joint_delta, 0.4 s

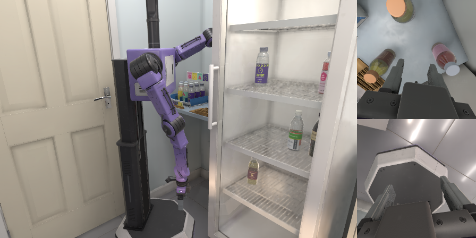R joints 28 -4 38 35 49 27 -93, 199 -90 469, 0 0 -100, 0 -100 0, 94. L joints 121 4 -57 75 72 -83 57, 496 563 1081, -1 0 -100, 100 8 -1, 50. Torso joints 841. Base. Camera 395 -1203 1341, -18 94 -30, 98 18 -2

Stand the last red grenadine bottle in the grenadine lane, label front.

R504502498508492502510500 L395604546185510390813500 B500500500
